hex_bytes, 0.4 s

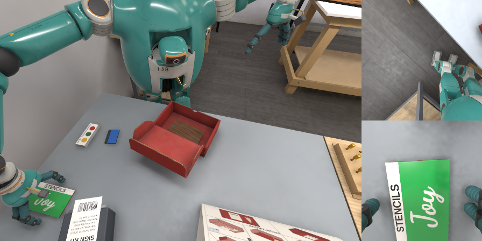R -408 573 139, 1 100 -1, -21 0 -98, 105, tips 0 -61 146, 12 61 147, -12 61 147. L 329 303 612, 0 100 1, -89 0 -45, 126, tips 0 88 137, 12 -88 138, -12 -87 138. Base. Camera 607, 2 78 63, 100 -2 0

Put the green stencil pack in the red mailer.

7D27F98208008008002A9800800800800800800800800800800800800800800800000800800800800800800800800800800800800
